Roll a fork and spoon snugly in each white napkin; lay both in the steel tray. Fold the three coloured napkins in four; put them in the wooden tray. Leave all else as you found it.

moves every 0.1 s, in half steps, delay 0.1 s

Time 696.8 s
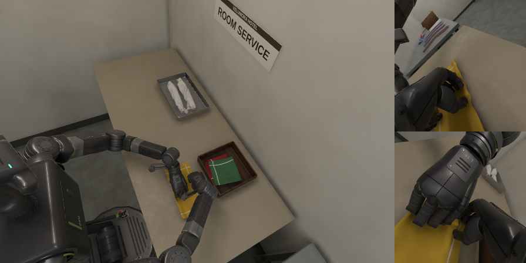C556 R517764342500600502462498593026t515527624i521568625m504568625r488565622l472567610e498699253 L495765334501600498462502593025t515471623i521432625m504431625r487433622l473431609e416723384

R498504499t501515495i500492498m500496499 Lt502483494i500510498m500506499r500502500l500502500
R497504497t501510497m500497500r500498500l500498500 L496504501t501493498i500505499r500503500l500503500
Rt500503500m500498500r500497500 Lt500500501i500503500r500503500l500503500
R499504496t500496502i500499500l500497500 L496506501t500503502i500501501m500502501r500504500l500504500
R499506498t499494503i500500501m500500501r500497500 Lt499506503i500500501m500501501
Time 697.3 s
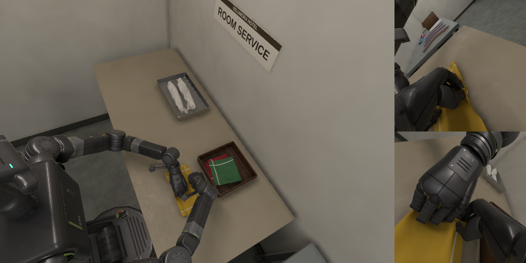C556 R517765342499600502462498593002t516544620i521560623m504563623r488562622l472564610e498700252 L495765334501600497462503593001t517454619i521440623m504437623r487437622l473435609e416723384

Rt499493502i500501501l500498500 Lt499507503i500499501r500503500l500502500
R499508496t499494502i500502501 L496508501t499506502i500498501l500502500
R499508496m500501501l500499500
Rt500495502i500503501r500501500l500500499 Lt500504501i500497501r500499500l499500500
Rt499493503i500502502m500500502r500503500l500503500 L497508503t499507502m500499501r500496500l500496500
Rt500498501i500502501m500502501r500499500l501500500 Lt499508503i501497502
